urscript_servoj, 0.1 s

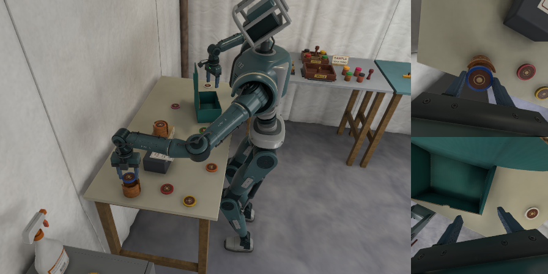R joints 59 91 -75 131 80 -78 -4, 298 -360 155, 0 1 -100, 71 -71 0, 78. L joints 54 50 -50 63 65 -89 -75, 532 446 97, 1 0 -100, -99 -16 -1, 58. Torso joints 455. Base. Camera 79 1256 1011, 12 -78 -62, -98 -17 3
servoj([1.0334, 1.5874, -1.3014, 2.2883, 1.4038, -1.3619, -0.0667]) # right
rq_move(74) # right
servoj([0.9469, 0.8707, -0.8768, 1.1048, 1.1379, -1.5485, -1.3081]) # left
rq_move(121) # left
set_torso([0.455])
set_base([0.000, 0.000, 0.0000])

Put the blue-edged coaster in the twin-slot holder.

servoj([0.9512, 0.8706, -0.8757, 1.0822, 1.1385, -1.5441, -1.3363]) # left
rq_move(130) # left
